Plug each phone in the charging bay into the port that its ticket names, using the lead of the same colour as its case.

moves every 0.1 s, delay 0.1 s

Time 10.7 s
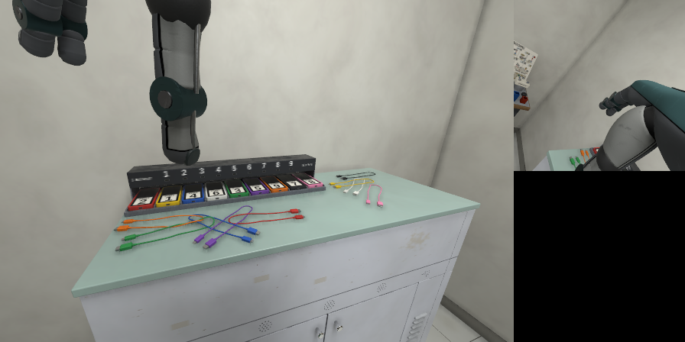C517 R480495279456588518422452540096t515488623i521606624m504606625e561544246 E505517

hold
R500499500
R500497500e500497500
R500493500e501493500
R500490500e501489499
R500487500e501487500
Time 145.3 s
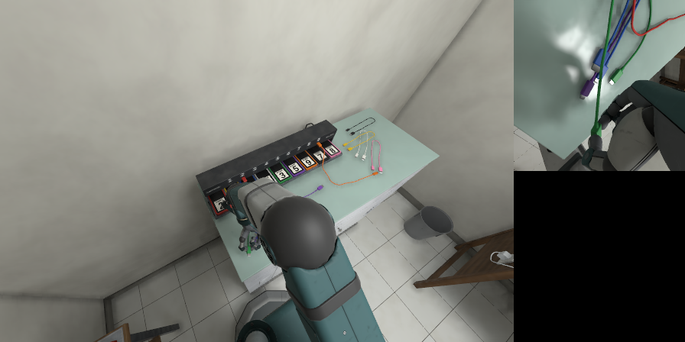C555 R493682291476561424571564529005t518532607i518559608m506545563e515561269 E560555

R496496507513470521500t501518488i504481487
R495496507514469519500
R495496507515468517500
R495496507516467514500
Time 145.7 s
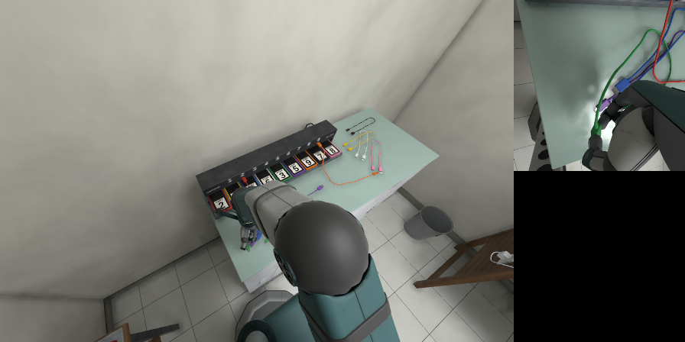C555 R491680294491570429528570565004t517533607i519559608m506545563e519553262 E560555

R496495507517467512500
R496495506518467510500
R495495506520467508500
R495495506521467506500
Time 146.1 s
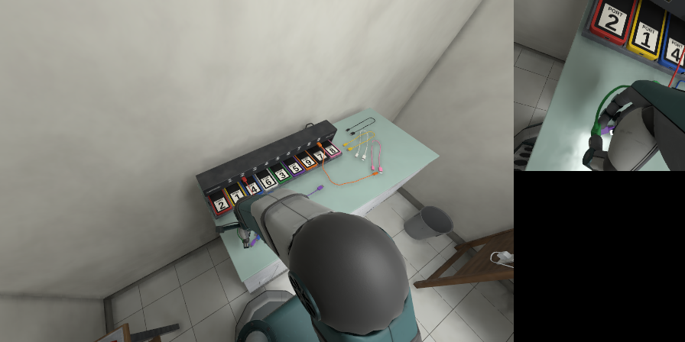C555 R490679298509586449480552583004t517533607i519559608m506545563e521547256 E560555

R495495506521468504500t503520487i504478486
R495496506522469502500
R495496505524469501500
R495496505525470499500
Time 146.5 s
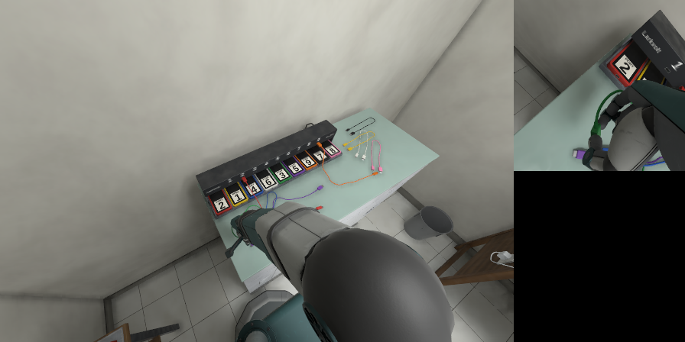C555 R488678302520597486439524576004t518532607i518559609m506545563e522543251 E560555

R495495505526471497500t503522486i505478485
R496496505527472496500
R496496504528474495500
R495496504530475493500
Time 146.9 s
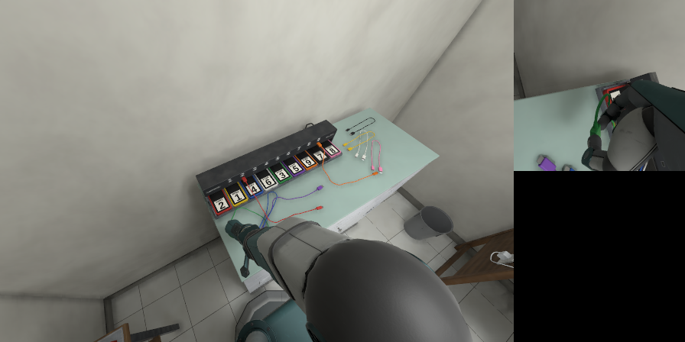C555 R486675306521592532412503548004t518532608i518558609m506545563e521543250 E560555

R495496505530477492500t502520487i505479486
R496497504525483493500t502522486i505478485
R498497504520488495500
R501490510516493497500t502520487i505479486
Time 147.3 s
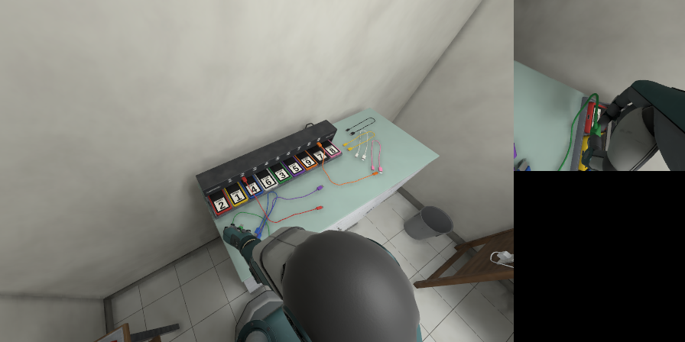C555 R484673309514570570402499521004t518532608i518558609m506545563e516548254 E560555

R505480518515497498500t501518489i504481488
R509470525518499498500t501514492i503484491m500501499
R513463529522499497500t500511493i502487493
R515459530524500497500i502487492
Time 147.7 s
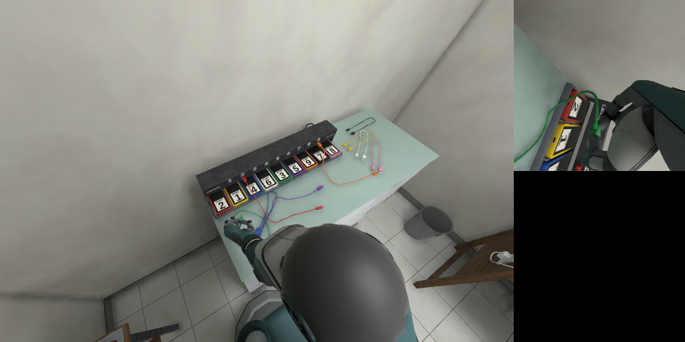C555 R487663318513550586401499515005t518532608i519558609m506546562e520547255 E560555

R517457528524501496500t501514492i503485491
R518456524524502495500t502516490i504483489m500499501
R518453520524503495500t502518489i504481488
R515451513522503496500t502520487i503480486
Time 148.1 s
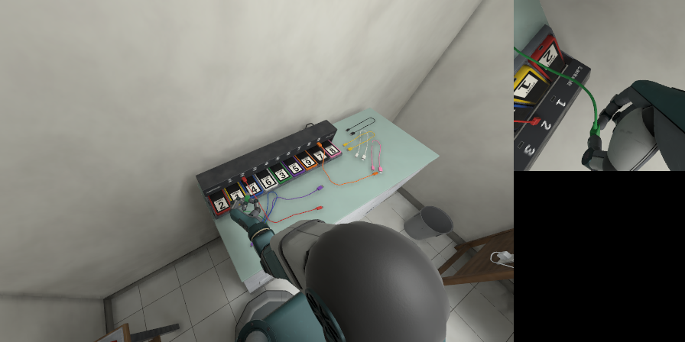C555 R493643330516517597401500517005t518532608i519558609m506545562e525544254 E560555

R511449506520502496500t502522486i505478485
R508447503519502496500
R507446502519502496500t502521487i504479486
R506449502518503496500t502521486i504479485
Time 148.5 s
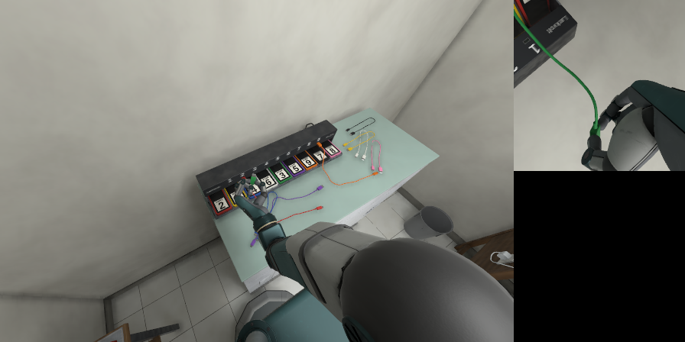C555 R498619333519487597402501520004t518532608i518558609m506545563e530538246 E560555

R506452502517503497500t502522485i505478484
R504458501514503498500
R503465500510502498500
R502471500508502498500t502521487i505479486
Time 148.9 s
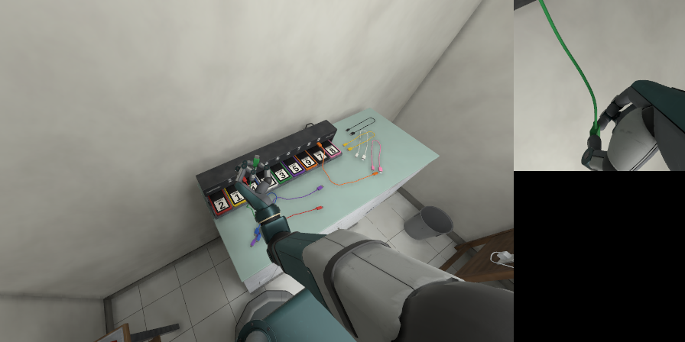C555 R500599333522466591403500523004t518532608i518558609m506545563e534534239 E560555

R502475499506501499500t502517490i504483489m500501499
R501477499505501499500t501513492i503486492m500501498
R501478498504501499500t501511493i503488493m500500499
R501479498503501499500
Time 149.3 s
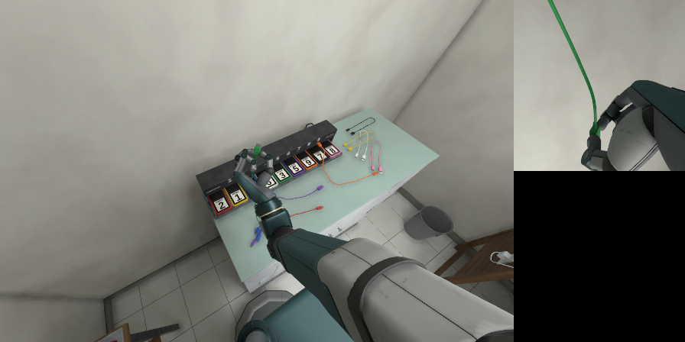C555 R500588332523457588403500525005t518532608i518558609m506546561e537532233 E560555

R501479498503501499500i501488493m500500501
R501479498503501499500
R501478498503501500500
R500479499503501500500
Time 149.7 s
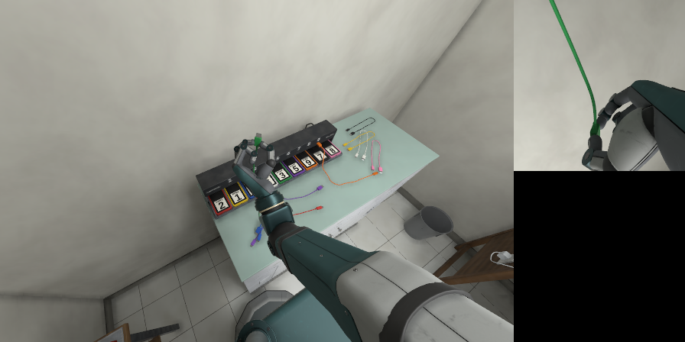C555 R501579331523453585404500526005t518532607i518558609m506546562e540530227 E560555

R500479499504501499500
R500478498504501499500
R501479498503501499500
R501483498
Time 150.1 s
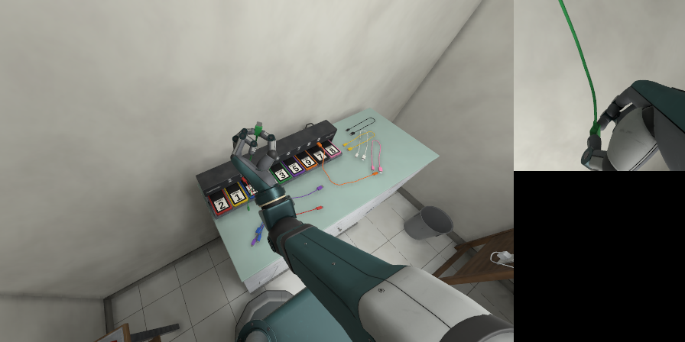C555 R501570331524449582404500528005t519532607i518558609m506546562e542529221 E560555

R501488499502500500500
R500494499
R500498500
hold
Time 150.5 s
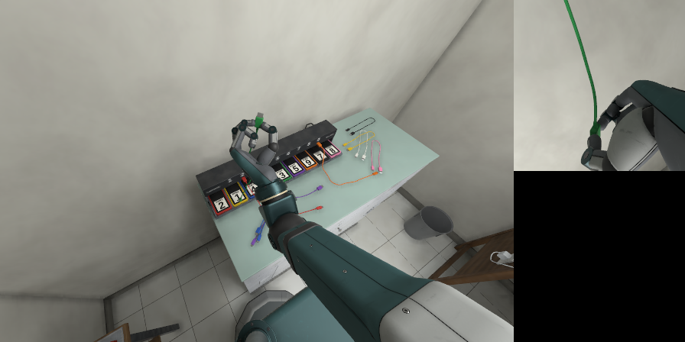C555 R501566330524447581404500528005t519532607i518558609m506546562e543529219 E560555

hold
R500500500
hold
hold
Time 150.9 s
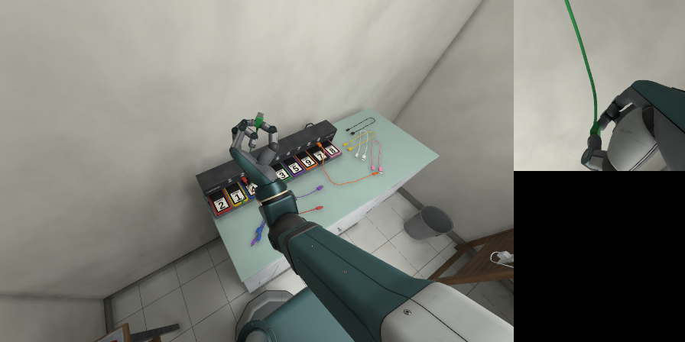C555 R501565330524447581404500528005t519532607i518558609m506546562e543529220 E560555

hold
hold
hold
hold
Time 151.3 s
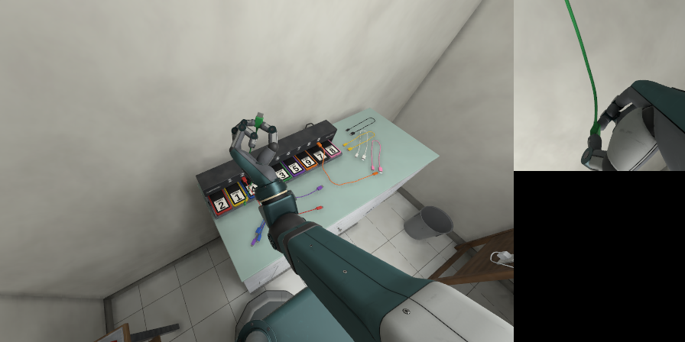C555 R501565330524447581404500528004t519533607i518558609m506546562e543529220 E560555

Rt501510495
hold
hold
hold
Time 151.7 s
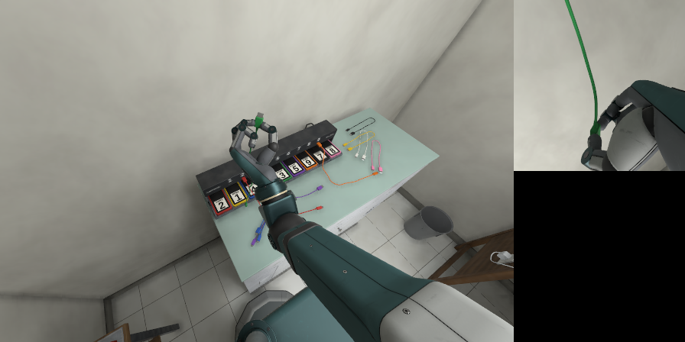C555 R501565330524447581404500528004t519533607i518558609m506546562e543529220 E560555

hold
hold
hold
hold
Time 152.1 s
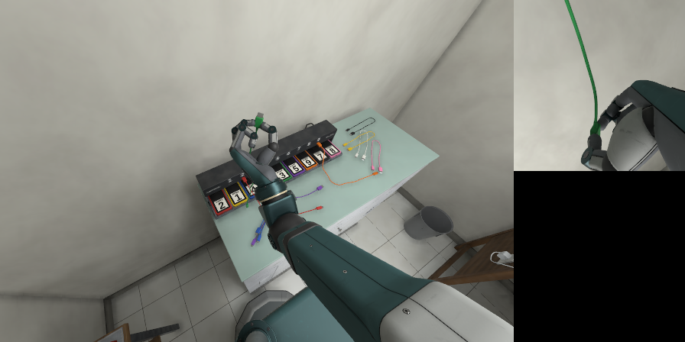C555 R501565330524447581404500528004t519533607i518558609m506546562e543529220 E560555

hold
hold
hold
hold
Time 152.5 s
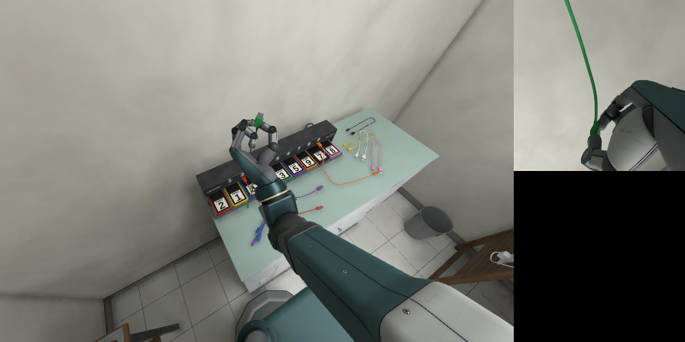C555 R501565330524447581404500528004t519533607i518558609m506546562e543529220 E560555

hold
Rt500510496i503487492
hold
hold
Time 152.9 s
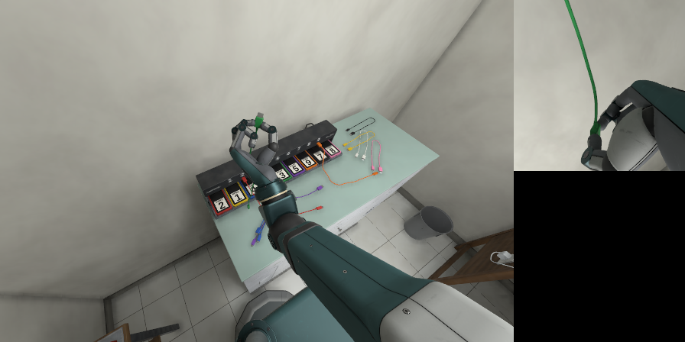C555 R501565330524447581404500528004t519532607i518558609m506546562e543529220 E560555

hold
hold
hold
hold
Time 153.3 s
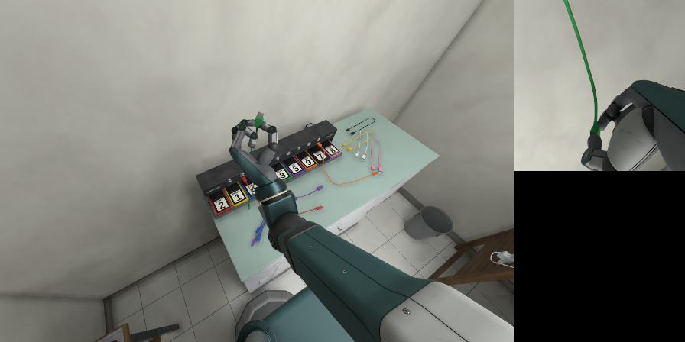C555 R501565330524447581404500528004t518532607i518557609m506546562e543529220 E560555

hold
hold
hold
hold
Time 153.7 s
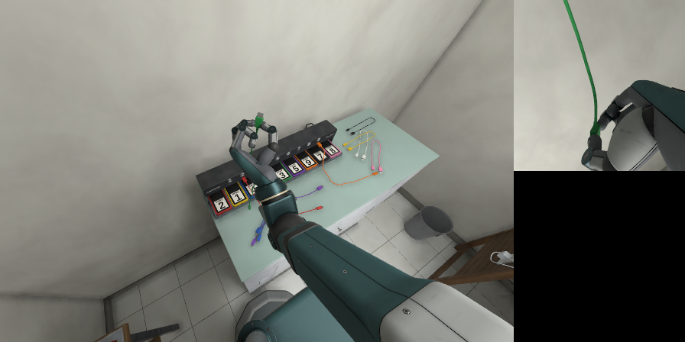C555 R501565330524447581404500528004t518532607i518557609m506546562e543529220 E560555

hold
hold
hold
hold
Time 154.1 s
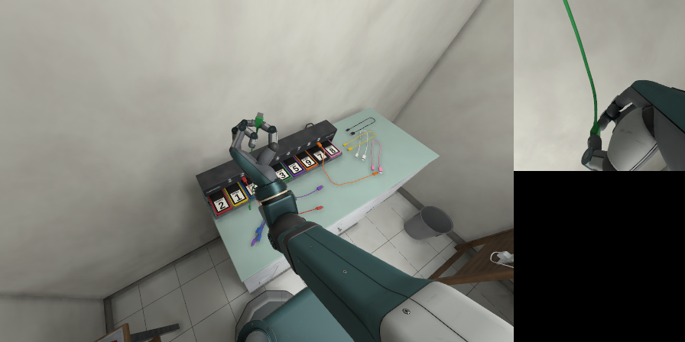C555 R501565330524447581404500528004t518532607i518557609m506546562e543529220 E560555

hold
hold
hold
B504500500
B510500500
